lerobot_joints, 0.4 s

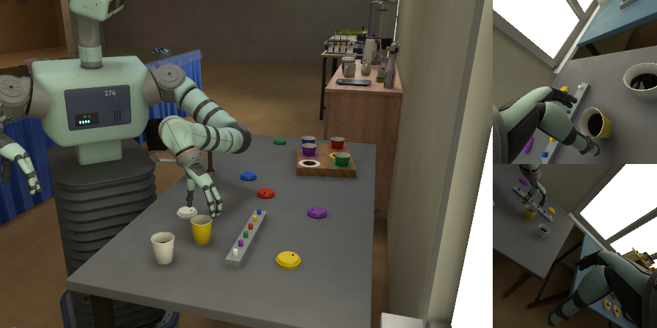R joints 56 73 -22 116 107 -91 43, 511 -238 214, 0 0 -100, 82 57 0, 81, tips 13 -10 103, 18 89 104, 3 90 105. L joints 60 38 -41 108 76 -135 127, 557 150 91, 0 1 -100, -92 -40 0, 76, tips 13 5 105, 20 -83 106, 5 -83 105. Torso joints 187. Base. Camera 1475 -204 575, -83 43 -35, 46 89 0
{"right_j1.pos": 55.9, "right_j2.pos": 72.6, "right_j3.pos": -22.1, "right_j4.pos": 116.0, "right_j5.pos": 107.1, "right_j6.pos": -91.0, "right_j7.pos": 43.3, "right_grip.pos": 100, "right_thumb_x.pos": 12.7, "right_thumb_y.pos": -10.4, "right_thumb_z.pos": 103.3, "right_index_x.pos": 17.8, "right_index_y.pos": 89.1, "right_index_z.pos": 104.3, "right_middle_x.pos": 3.4, "right_middle_y.pos": 89.7, "right_middle_z.pos": 105.3, "left_j1.pos": 60.2, "left_j2.pos": 38.2, "left_j3.pos": -41.0, "left_j4.pos": 107.6, "left_j5.pos": 75.7, "left_j6.pos": -134.5, "left_j7.pos": 126.6, "left_grip.pos": 94, "left_thumb_x.pos": 13.0, "left_thumb_y.pos": 5.0, "left_thumb_z.pos": 104.6, "left_index_x.pos": 20.0, "left_index_y.pos": -83.3, "left_index_z.pos": 105.6, "left_middle_x.pos": 5.4, "left_middle_y.pos": -83.1, "left_middle_z.pos": 105.4, "t1.pos": 186.9, "forward.pos": 0.0, "left.pos": 0.0, "turn_left.pos": 0.0}

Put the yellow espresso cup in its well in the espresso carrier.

{"right_j1.pos": 55.9, "right_j2.pos": 72.6, "right_j3.pos": -22.1, "right_j4.pos": 116.0, "right_j5.pos": 107.1, "right_j6.pos": -91.0, "right_j7.pos": 43.3, "right_grip.pos": 100, "right_thumb_x.pos": 12.6, "right_thumb_y.pos": -10.3, "right_thumb_z.pos": 103.3, "right_index_x.pos": 17.8, "right_index_y.pos": 89.0, "right_index_z.pos": 104.3, "right_middle_x.pos": 3.4, "right_middle_y.pos": 89.6, "right_middle_z.pos": 105.3, "left_j1.pos": 59.8, "left_j2.pos": 37.3, "left_j3.pos": -41.7, "left_j4.pos": 106.7, "left_j5.pos": 73.5, "left_j6.pos": -132.9, "left_j7.pos": 125.8, "left_grip.pos": 94, "left_thumb_x.pos": 13.0, "left_thumb_y.pos": 5.6, "left_thumb_z.pos": 104.5, "left_index_x.pos": 19.9, "left_index_y.pos": -83.3, "left_index_z.pos": 105.6, "left_middle_x.pos": 5.4, "left_middle_y.pos": -83.8, "left_middle_z.pos": 105.3, "t1.pos": 186.9, "forward.pos": 0.0, "left.pos": 0.0, "turn_left.pos": 0.0}
